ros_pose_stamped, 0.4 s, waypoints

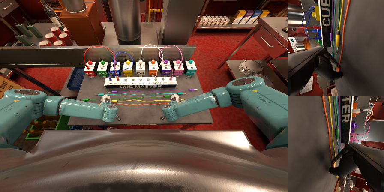R 354 -249 12, 5 -71 -71, 100 7 0, 13, tips 14 27 124, 15 66 125, 7 44 75. L 347 291 12, 3 71 -71, -100 3 0, 13, tips 14 -27 124, 15 -66 125, 7 -44 74. Base. Head 0 62. Camera 92 0 612, 47 0 -88, 0 -100 0
right_pose: {position: {x: 0.3536, y: -0.2491, z: 0.0123}, orientation: {x: 0.629, y: 0.676, z: -0.260, w: 0.282}}
right_gripper: {position: 0.0128}
right_thumb: {thumb_x: 0.0143, thumb_y: 0.0273, thumb_z: 0.1242}
right_index: {index_x: 0.0150, index_y: 0.0664, index_z: 0.1253}
right_middle: {middle_x: 0.0066, middle_y: 0.0438, middle_z: 0.0745}
left_pose: {position: {x: 0.3471, y: 0.2914, z: 0.0118}, orientation: {x: -0.642, y: 0.664, z: 0.265, w: 0.277}}
left_gripper: {position: 0.0129}
left_thumb: {thumb_x: 0.0139, thumb_y: -0.0272, thumb_z: 0.1240}
left_index: {index_x: 0.0148, index_y: -0.0665, index_z: 0.1249}
left_middle: {middle_x: 0.0067, middle_y: -0.0437, middle_z: 0.0738}
base: {forward: 0.0000, left: 0.0000, turn_left: 0.000}
head: {pan: -0.001, tilt: 1.084}

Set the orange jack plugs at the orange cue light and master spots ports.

right_pose: {position: {x: 0.3536, y: -0.2493, z: 0.0105}, orientation: {x: 0.630, y: 0.677, z: -0.261, w: 0.278}}
right_gripper: {position: 0.0071}
right_thumb: {thumb_x: 0.0152, thumb_y: 0.0323, thumb_z: 0.1242}
right_index: {index_x: 0.0149, index_y: 0.0614, index_z: 0.1252}
right_middle: {middle_x: 0.0066, middle_y: 0.0439, middle_z: 0.0747}
left_pose: {position: {x: 0.3467, y: 0.2915, z: 0.0095}, orientation: {x: -0.642, y: 0.665, z: 0.265, w: 0.275}}
left_gripper: {position: 0.0000}
left_thumb: {thumb_x: 0.0159, thumb_y: -0.0385, thumb_z: 0.1219}
left_index: {index_x: 0.0168, index_y: -0.0554, index_z: 0.1229}
left_middle: {middle_x: 0.0063, middle_y: -0.0438, middle_z: 0.0697}
base: {forward: -0.0001, left: 0.0003, turn_left: 0.000}
head: {pan: -0.001, tilt: 1.081}
